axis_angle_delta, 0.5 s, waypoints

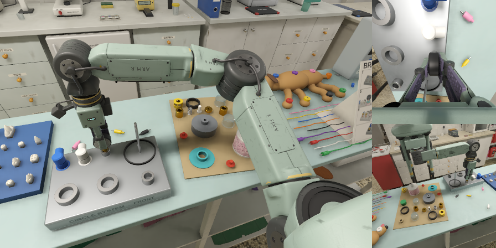R 630 354 102, 0 1 -100, 100 4 0, 19. Base. Camera 192 255 558, 68 -24 -69, -28 -96 5

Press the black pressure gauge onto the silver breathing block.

position: 0.0 0.0 -1.4; rotation: -0.99 -0.10 0.01 0.2; gripper: 0.9
base: 0.0 0.0 0.0
